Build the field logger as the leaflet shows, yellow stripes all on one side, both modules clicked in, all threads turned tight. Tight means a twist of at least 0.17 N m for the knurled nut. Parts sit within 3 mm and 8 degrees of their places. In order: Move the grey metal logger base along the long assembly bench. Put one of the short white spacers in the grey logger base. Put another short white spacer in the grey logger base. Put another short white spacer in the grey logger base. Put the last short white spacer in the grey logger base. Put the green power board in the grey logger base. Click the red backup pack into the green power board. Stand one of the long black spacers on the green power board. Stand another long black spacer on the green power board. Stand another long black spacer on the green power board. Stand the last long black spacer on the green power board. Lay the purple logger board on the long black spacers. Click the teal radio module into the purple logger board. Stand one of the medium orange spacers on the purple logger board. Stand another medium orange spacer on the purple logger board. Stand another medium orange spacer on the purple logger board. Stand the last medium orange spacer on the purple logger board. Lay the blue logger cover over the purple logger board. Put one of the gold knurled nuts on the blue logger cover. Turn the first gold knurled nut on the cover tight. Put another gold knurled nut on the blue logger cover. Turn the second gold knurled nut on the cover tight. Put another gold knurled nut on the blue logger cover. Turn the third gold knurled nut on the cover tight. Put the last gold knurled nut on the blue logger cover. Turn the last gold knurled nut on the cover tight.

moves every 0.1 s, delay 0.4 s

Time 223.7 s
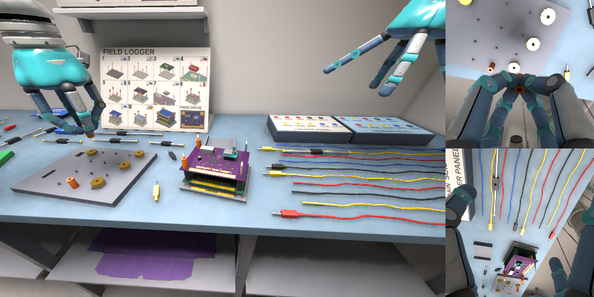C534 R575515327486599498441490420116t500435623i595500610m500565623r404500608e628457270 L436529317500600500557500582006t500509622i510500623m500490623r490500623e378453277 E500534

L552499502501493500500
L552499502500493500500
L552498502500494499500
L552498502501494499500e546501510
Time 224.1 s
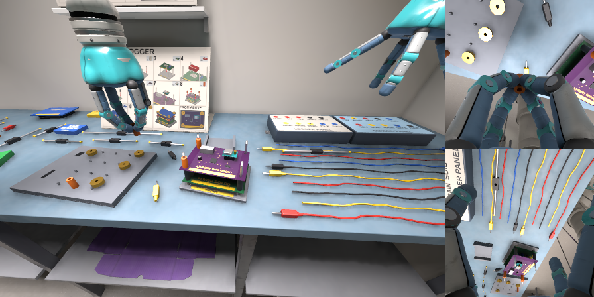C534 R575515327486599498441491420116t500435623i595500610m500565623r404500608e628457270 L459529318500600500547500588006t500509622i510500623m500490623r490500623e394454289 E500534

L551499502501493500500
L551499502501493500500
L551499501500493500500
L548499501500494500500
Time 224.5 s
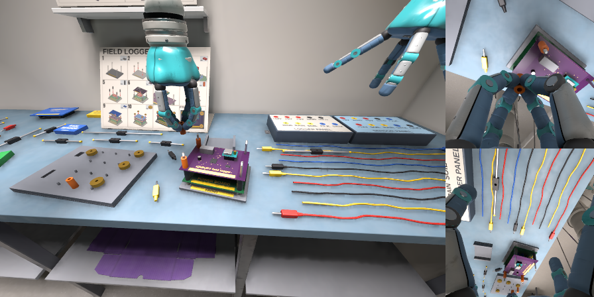C534 R575515327486599498441491420116t500435623i595500610m500565623r404500608e628457270 L483529319500600499538500592006t500509622i509500623m500490623r490500623e414456296 E500534

L537502501501496500500
L523506500501497499500
L510504500
hold
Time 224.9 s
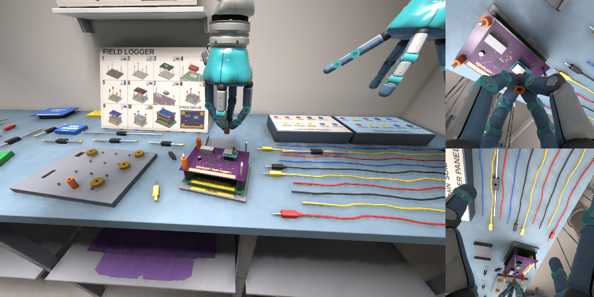C534 R575515327486599498441490420116t500435623i595500610m500565623r404500608e628457270 L505529320500600499528501596006t500509622i509500623m500490623r490500623e436458298 E500534

hold
hold
hold
hold
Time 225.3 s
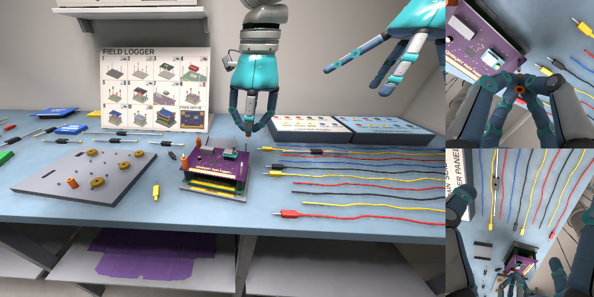C534 R575515327486599498441490420116t500435623i595500610m500565623r404500608e628457270 L514531321500600500525500597006t500509622i509500623m500490623r490500623e448461297 E500534

L499499499
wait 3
L499504499
L499509500
L499511500
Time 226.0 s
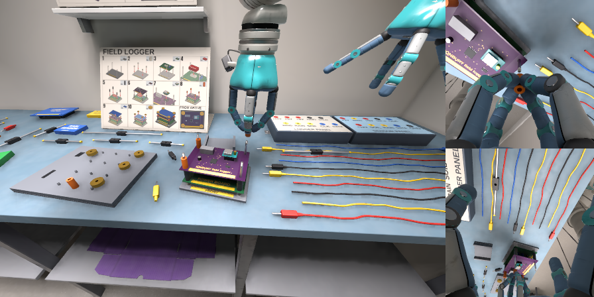C534 R575515327486599498441490420116t500435623i595500610m500565623r404500608e628457270 L514531321501600500525500597006t500509622i509500623m500490623r490500623e447461297 E500534

L500508499
L500504499
hold
Li487501493m499513492r514501492
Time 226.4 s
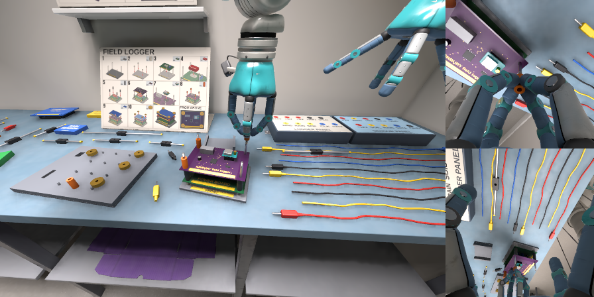C534 R575515327486599498441490420116t500435623i595500610m500565623r404500608e628457270 L513534321501600500525500597006t500509622i509500623m500490623r490500623e447463297 E500534

hold
L500500499
L500506499
L500513499t500495498i491501496m499509496r510501495
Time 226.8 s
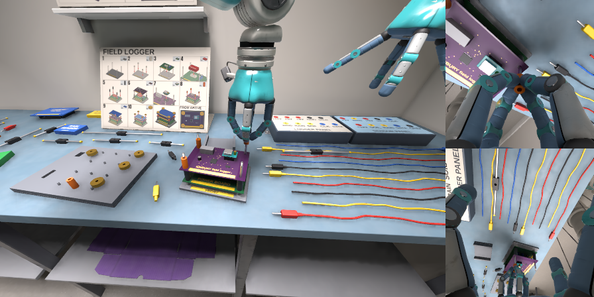C534 R575515327486599498441490420116t500435623i595500610m500565623r404500608e628457270 L513536321501600500525500597006t500509622i509500623m500490623r490500623e447464297 E500534

L500515499i491501496m499509496r510501495
L500512499t500496498i493501496m499507497r507501496
L500506499t500498499i497500499m500503499r503500499
L500501499t500501500i500500499m500500499r499500500
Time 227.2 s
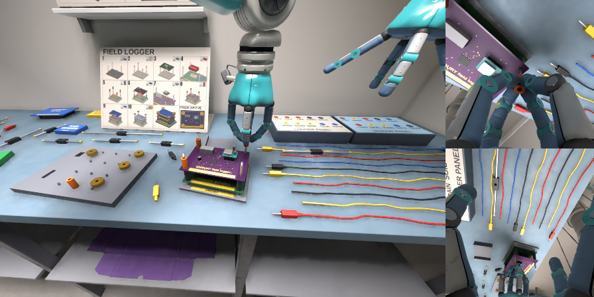C534 R575515327486599498441490420116t500435623i595500610m500565623r404500608e628457270 L513539321500600500525500597006t500510623i510500623m500490623r490500623e448465297 E500534

Lt500502500i502500500m500498500r498500500
Lt500503499i503500499m500497499r497500499
Lt500504499i504500499m500496499r496500499
Lt500506500i507500500m500493500r494500500
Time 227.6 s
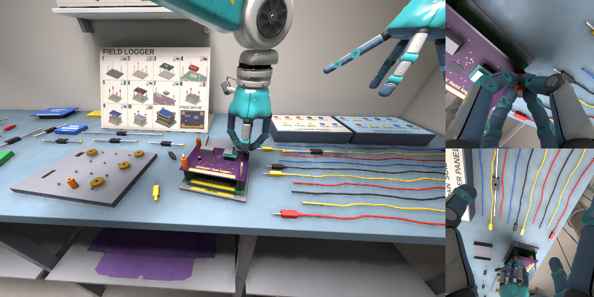C534 R575515327486599498441490420116t500435623i595500610m500565623r404500608e628457270 L513544321500600500525500597008t500510623i510500624m500489623r489500623e448469297 E500534

Li506500500m500495500
Lt500504501m500496501
Lr498500500
Lt500501500
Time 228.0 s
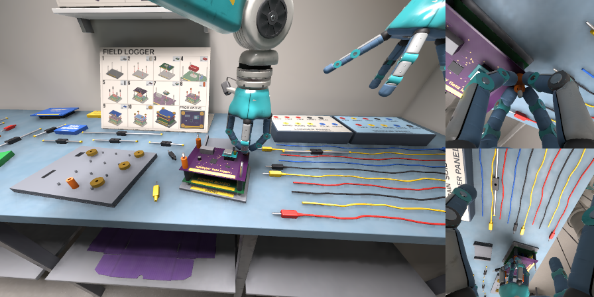C534 R575515327486599498441490420116t500435623i595500610m500565623r404500608e628457270 L513544321500600500525500597014t500514622i513500623m500486622r486500622e449469297 E500534

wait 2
L496486499
L489474498
L474475495
L459483492
